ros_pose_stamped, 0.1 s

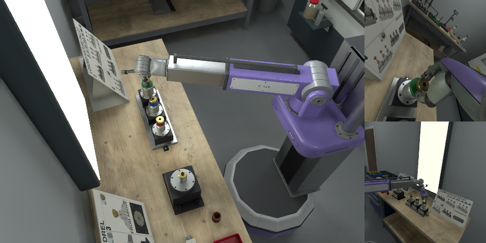R 675 -358 1017, -1 1 -100, -26 -97 -1, 36, tips 17 21 122, 24 71 123, 6 73 122, -8 29 65, -17 31 57. Base. Camera 767 658 2092, -15 -56 -82, -97 26 0
pose: {position: {x: 0.6745, y: -0.3576, z: 1.0167}, orientation: {x: -0.991, y: 0.131, z: 0.003, w: 0.003}}
gripper: {position: 0.0359}
thumb: {thumb_x: 0.0171, thumb_y: 0.0210, thumb_z: 0.1218}
index: {index_x: 0.0239, index_y: 0.0707, index_z: 0.1232}
middle: {middle_x: 0.0061, middle_y: 0.0730, middle_z: 0.1224}
ring: {ring_x: -0.0079, ring_y: 0.0292, ring_z: 0.0652}
little: {little_x: -0.0170, little_y: 0.0313, little_z: 0.0565}
base: {forward: 0.0000, left: 0.0000, turn_left: 0.000}

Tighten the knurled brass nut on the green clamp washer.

pose: {position: {x: 0.6751, y: -0.3573, z: 1.0179}, orientation: {x: -0.989, y: -0.147, z: 0.000, w: 0.002}}
gripper: {position: 0.0401}
thumb: {thumb_x: 0.0166, thumb_y: 0.0192, thumb_z: 0.1217}
index: {index_x: 0.0239, index_y: 0.0743, index_z: 0.1232}
middle: {middle_x: 0.0061, middle_y: 0.0745, middle_z: 0.1224}
ring: {ring_x: -0.0079, ring_y: 0.0292, ring_z: 0.0662}
little: {little_x: -0.0168, little_y: 0.0308, little_z: 0.0592}
base: {forward: 0.0001, left: -0.0001, turn_left: 0.000}
